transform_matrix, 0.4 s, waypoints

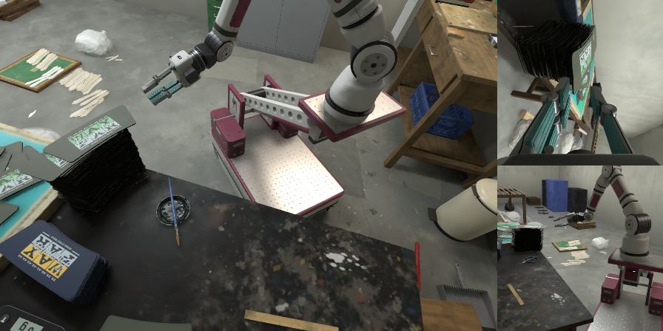R 80 -599 212, 17 -94 -31, 6 -30 95, 28. Camera 710 -655 660, -50 33 -80, 47 88 7
matrix: 0.984 0.056 0.168 0.080 0.177 -0.303 -0.936 -0.599 -0.001 0.951 -0.308 0.212; gripper: 0.028

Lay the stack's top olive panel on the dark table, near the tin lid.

matrix: 0.984 0.013 0.179 0.086 0.180 -0.070 -0.981 -0.669 0.000 0.997 -0.071 0.176
